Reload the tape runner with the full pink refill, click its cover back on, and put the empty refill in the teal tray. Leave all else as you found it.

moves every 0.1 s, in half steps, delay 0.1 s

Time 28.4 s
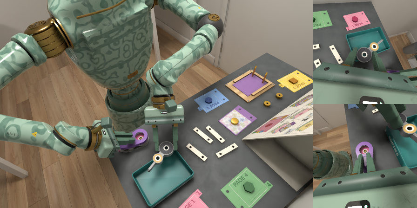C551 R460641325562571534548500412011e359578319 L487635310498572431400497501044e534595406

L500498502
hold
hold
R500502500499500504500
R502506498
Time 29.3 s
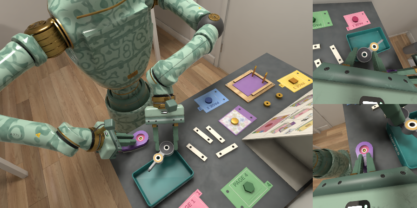C551 R461644325560572534548501412011e361578318 L487635311498572431400497501044e534595407

R500510502
R498514502
R498518502500500502500
R500520502
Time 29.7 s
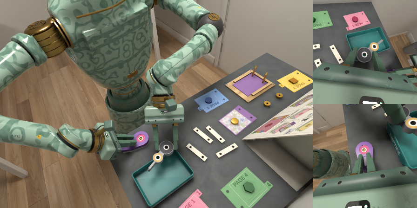C551 R461644325561571534548500412011e361579318 L487634311498572431400497501044e534595407

R500520502
R500518502 L500500498
R500512502
R500506502
R500498502
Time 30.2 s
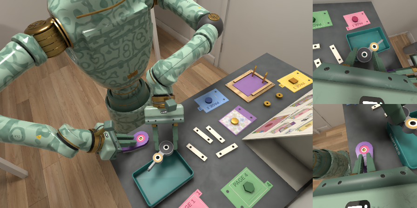C551 R461645325562571533548500412011e361579319 L487634311498572431400497501044e534595406

R500492502
R500488502
R500488502
hold
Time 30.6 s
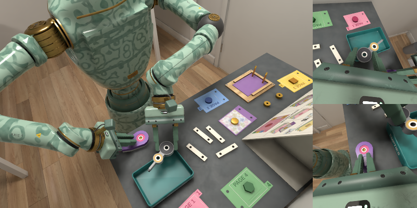C551 R461643325560572533548500412011e361578319 L487634311498572431400497501044e534595406

hold
hold
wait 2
R500502500 L500504484500502500500
R500504500 L499510464
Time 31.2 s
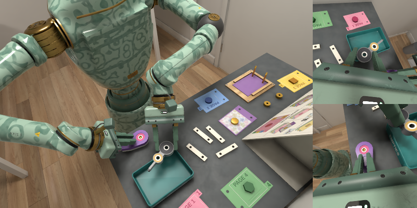C551 R461643325560572533548500412011e360578319 L487634311498572431400497501044e534595406

R498506500 L498518443500504502500
R498506502 L498524433500506502500
L497536451
R500500502500498500515 L497546477498502500500
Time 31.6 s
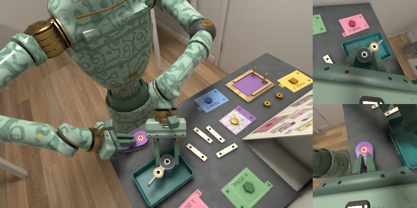C551 R460644325560572533548500412011e361578319 L487638299495573431400496504044e525597401

L501540494
R500500502500500500500 L500528500
R500500500 L500516502
L500508502500500500513
